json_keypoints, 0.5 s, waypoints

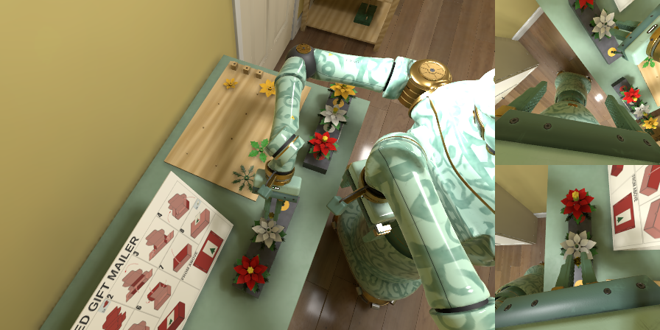R 565 -56 905, 23 44 -87, 88 -47 0, 14. L 411 28 1071, 0 0 -100, 0 -100 0, 110. Base. Camera 658 184 1696, -7 -45 -89, -97 24 -4
{"right": {"points": [537.4, -108.6, 1009.6, 550.5, -47.9, 905.5, 580.3, -63.7, 905.5]}, "left": {"points": [411.6, 28.2, 1191.1, 411.5, -36.8, 1071.2, 411.3, 93.2, 1071.1]}, "base": [0.0, 0.0, 0.000]}

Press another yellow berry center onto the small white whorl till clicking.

{"right": {"points": [549.8, -83.2, 1005.6, 567.2, -24.3, 901.7, 591.0, -37.7, 901.7]}, "left": {"points": [411.1, 28.1, 1191.1, 411.1, -36.9, 1071.1, 410.9, 93.1, 1071.1]}, "base": [0.0, 0.1, 0.000]}
